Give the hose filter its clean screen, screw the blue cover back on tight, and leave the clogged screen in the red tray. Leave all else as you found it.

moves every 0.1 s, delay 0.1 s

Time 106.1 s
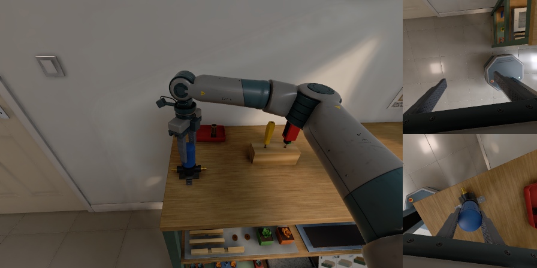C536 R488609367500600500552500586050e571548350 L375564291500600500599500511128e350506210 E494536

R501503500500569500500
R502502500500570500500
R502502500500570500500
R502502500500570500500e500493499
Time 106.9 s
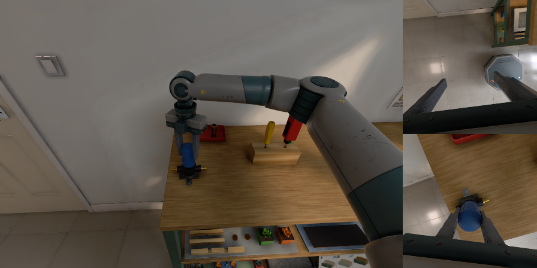C536 R488609367500600500582500442050e571543349 L375564291500600500599500511128e350506210 E494536

R502502500500571499500
R502502500500571499500
R502502499500570500500e498492499
R502502499500570500500
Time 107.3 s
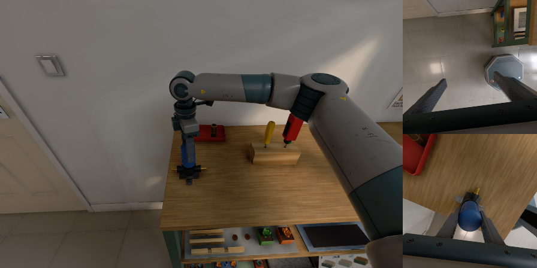C536 R487609368500600500515500401050e571541349 L375564291500600500599500511128e350506210 E494536

R502501499500570500500
R502501499500570500500
R502501499500570500500
R502501499500570500500e497489498
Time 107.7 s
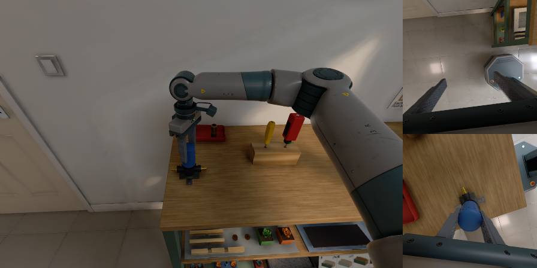C536 R488609367500600500440500420050e571538348 L375564291500600500599500511128e350506210 E494536

R502501499500570500500
R502501499500571500500
R502501499500571500500
R502501499500570500500
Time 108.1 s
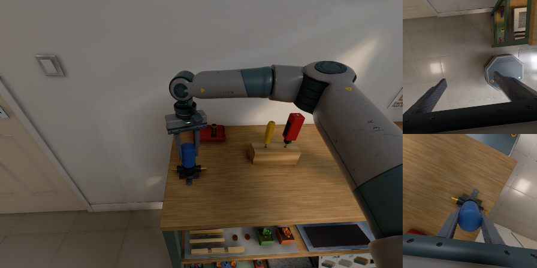C536 R488609367500600500403500478050e571535348 L375564291500600500599500511128e350506210 E494536

R502501499500570500500
R502501499500570500500
R502500499500570500500e495487497
R502500499500570500500
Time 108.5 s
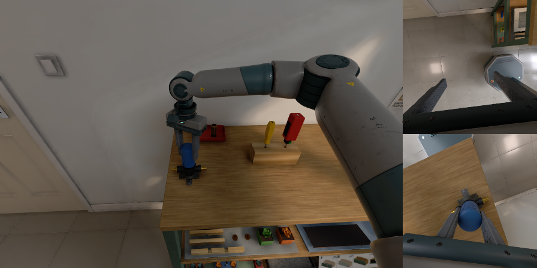C536 R488609367500600500422500562050e570531347 L375564291500600500599500511128e350506210 E494536

R501500499500566500500
R501500499500548500500
hold
hold
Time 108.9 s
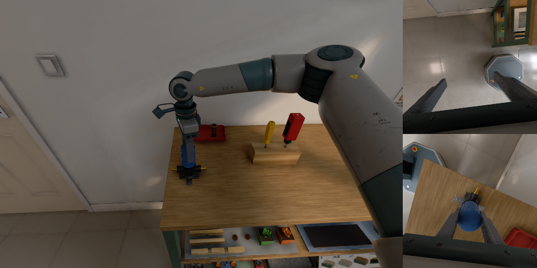C536 R488609367500600500475500597050e569527346 L375564291500600500599500511128e350506210 E494536

hold
hold
hold
R501500499500500500514
R501500499500500500513
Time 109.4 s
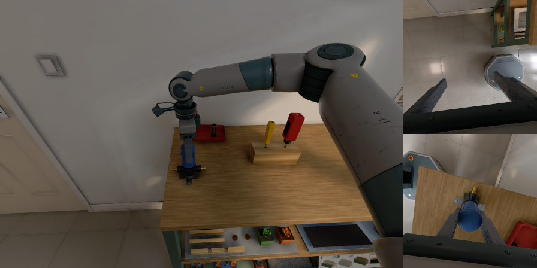C536 R488609367500600500483500598050e569527346 L375564291500600500599500511128e350506210 E494536

hold
hold
R501499499500496500500
R501499499500488500500
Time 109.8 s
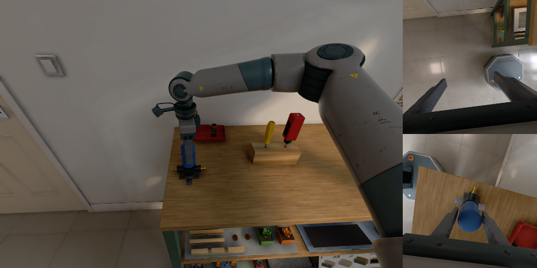C536 R488610367500600500483500598063e569527346 L375564291500600500599500511128e350506210 E494536

R501499499500473500500
R501499499500456500500
R502499499500442500500
R502500499500435500500
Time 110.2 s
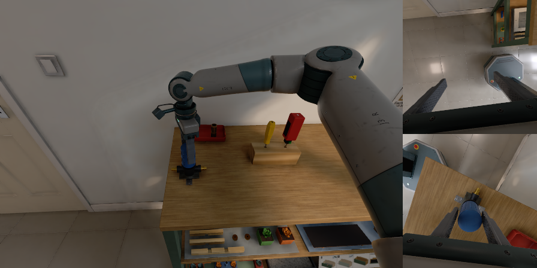C536 R488610367500600500451500587063e569530346 L375564291500600500599500511128e350506210 E494536

R501499499500433501500
R501500499500432501500e501511503
R501499499500432500500
R501499499500432500500
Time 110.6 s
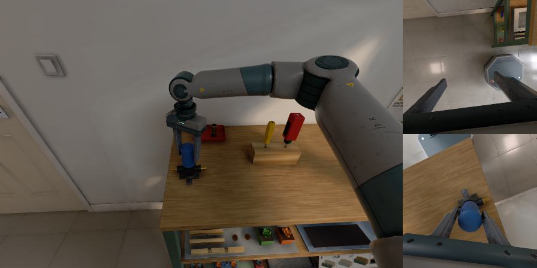C536 R488610367500600500408500538063e570533347 L375564291500600500599500511128e350506210 E494536

R501499499500432500500
R501499500500432500500
R501499499500432500500
R501499499500432500500
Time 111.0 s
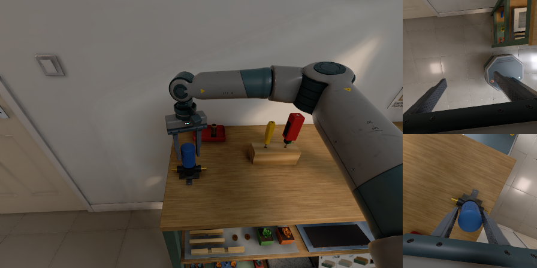C536 R488610367500600500412500453063e570537348 L375564291500600500599500511128e350506210 E494536

R501500499500432500500
R501499499500432500500
R501500499500432500500e500507501
R501499499500432500500
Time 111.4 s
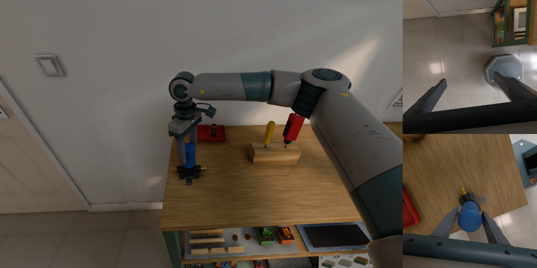C536 R488610367500600500462500408063e571540349 L375564291500600500599500511128e350506210 E494536

R501499499499432500500
R501499499499432500500
R501499499499432500500
R501499499500432500500
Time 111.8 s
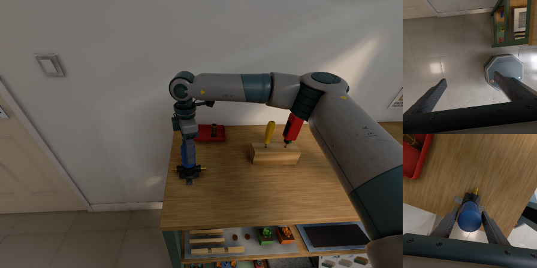C536 R488609367500600500538500407063e571542349 L375564291500600500599500511128e350506210 E494536

R501499499500432500500
R501499499500432500500
R501499499500444500500e498505501
R501500499500464500500
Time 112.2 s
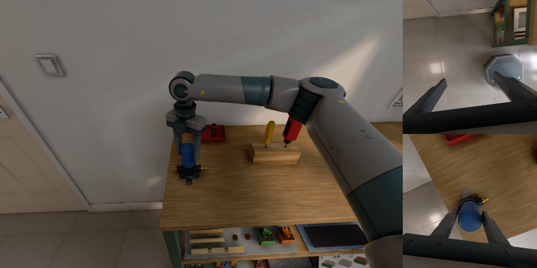C536 R488609367500600500592500461063e571545349 L375564291500600500599500511128e350506210 E494536

hold
hold
hold
hold
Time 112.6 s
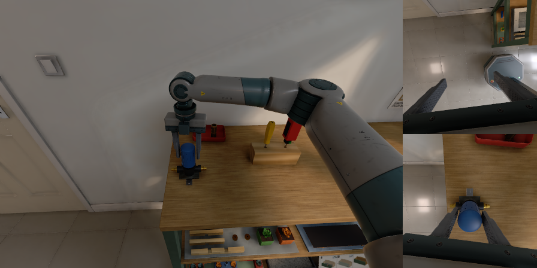C536 R488610367500600500600500492063e571546350 L375564291500600500599500511128e350506210 E494536

R501499499500500500460
R501499499500500500460
R501499499500500500460
R501499499500500500490
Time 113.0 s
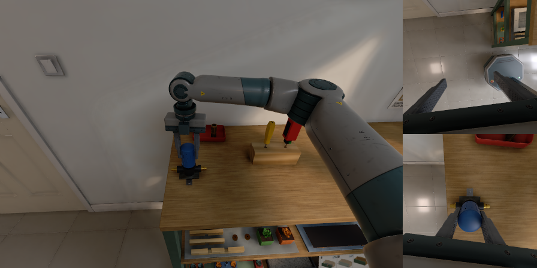C536 R488610367500600500600500492052e571546350 L375564291500600500599500511128e350506210 E494536

R501499499500502500490
R501500499500508500490
R501501499500518500500
R501501499500536500500
R501501499500552500500
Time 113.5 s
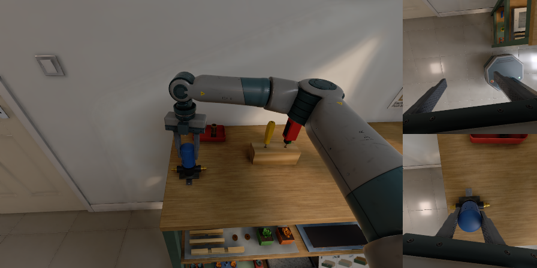C536 R488610367500600500598500480052e571546350 L375564291500600500599500511128e350506210 E494536

R501501499500563500500e500494499
R501501499500567500500
R501501499501568500500
R501501499501569500500
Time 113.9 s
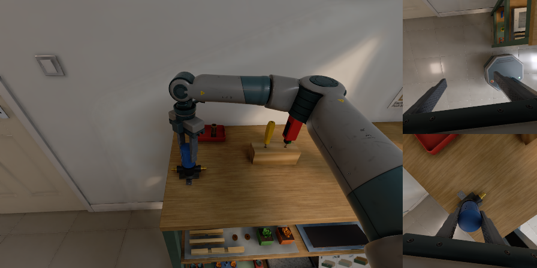C536 R488610367500600500555500416052e571543349 L375564291500600500599500511128e350506210 E494536

R501500499501569500500
R501500499501569500500
R501500499501568500500e498492499
R501500499501568500500
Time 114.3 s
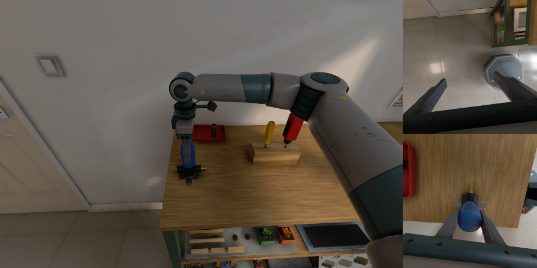C536 R488610367500600499489499401052e571542349 L375564291500600500599500511128e350506210 E494536

R501500499501568500500
R502500499501568500500
R502500499500568499500e497489498
R502500499500568499500
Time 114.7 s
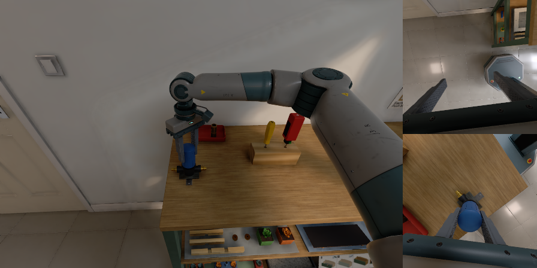C536 R488610367500600500422499437052e571539348 L375564291500600500599500511128e350506210 E494536

R501500499500568499500
R501500499500569499500
R501499499500569499500
R501499499500568499500
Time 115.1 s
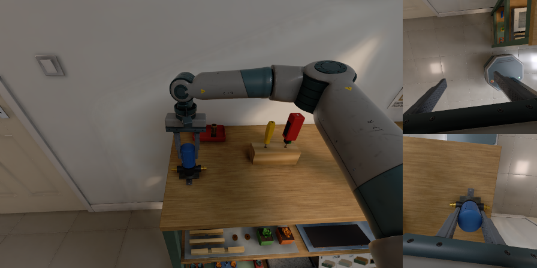C536 R487610367499600500402499520052e570534348 L375564291500600500599500511128e350506210 E494536

R502499499500568499500
R502499499500568499500e495487497
R502499499500568499500
R502499499500565500500
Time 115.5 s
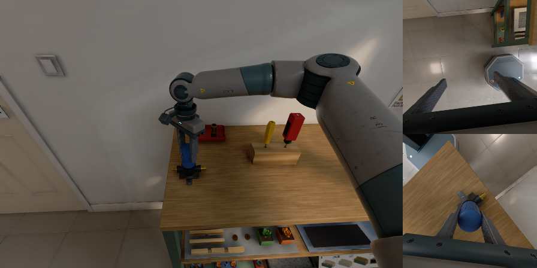C536 R488610367500600500437500578052e570532347 L375564291500600500599500511128e350506210 E494536

R502499499500547500500
hold
hold
hold
